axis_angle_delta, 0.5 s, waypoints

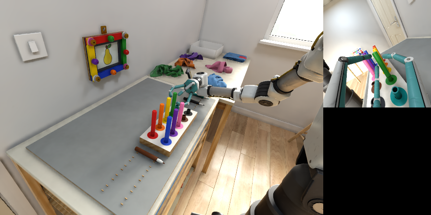R 479 -248 140, 8 100 0, 50 -4 -86, 39, tips 0 -26 200, 23 13 199, -23 12 199. Base. Camera 234 390 529, 37 -75 -56, -86 -50 9

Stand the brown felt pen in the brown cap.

position: -0.1 1.3 5.7; rotation: -0.13 0.95 -0.27 16.4; gripper: 3.9; thumb: 0.0 0.0 0.0; index: 0.0 0.0 0.1; middle: 0.1 -0.1 0.0
base: 0.0 0.0 0.0
